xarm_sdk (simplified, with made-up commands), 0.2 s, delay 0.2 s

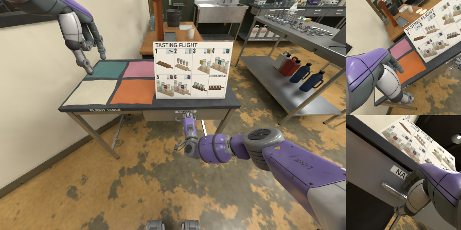R 595 -77 750, 76 2 -65, 64 2 76, 44, tips 15 17 125, 21 76 125, 4 76 125, -12 77 122. L 438 186 1199, 0 0 -100, -100 0 0, 38, tips 15 -10 124, 15 -83 125, 6 -43 74, -10 -40 66. Base. Head 0 50. Camera 156 0 1328, 64 0 -77, 0 -100 0
right.set_servo_cartesian([595.1, -76.6, 750.2, 130.2, 0.0, 91.8])
right.set_gripper_position(392)
right.move_thumb(15.0, 17.2, 124.5)
right.move_index(20.9, 76.5, 125.3)
right.move_middle(3.8, 76.4, 125.1)
right.move_ring(-12.3, 77.0, 121.6)
left.set_servo_cartesian([438.5, 186.3, 1198.9, 179.9, -0.2, -90.3])
left.set_gripper_position(340)
left.move_thumb(14.9, -10.0, 124.4)
left.move_index(14.7, -83.3, 125.5)
left.move_middle(6.4, -43.3, 74.4)
left.move_ring(-10.1, -40.4, 65.7)
base.move(0.0, 0.0, 0.0)
head.move(-0.1, 49.9)

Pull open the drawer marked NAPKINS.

right.set_servo_cartesian([595.0, -76.5, 750.2, 130.2, 0.0, 91.8])
right.set_gripper_position(258)
right.move_thumb(15.1, 26.1, 124.6)
right.move_index(20.8, 67.9, 125.4)
right.move_middle(3.8, 67.9, 125.1)
right.move_ring(-12.2, 68.5, 121.7)
left.set_servo_cartesian([438.5, 186.3, 1198.8, 179.9, -0.2, -90.3])
left.set_gripper_position(337)
left.move_thumb(14.9, -10.1, 124.4)
left.move_index(15.2, -83.3, 125.5)
left.move_middle(6.4, -43.6, 73.9)
left.move_ring(-10.1, -40.4, 65.8)
base.move(0.0, -0.2, 0.0)
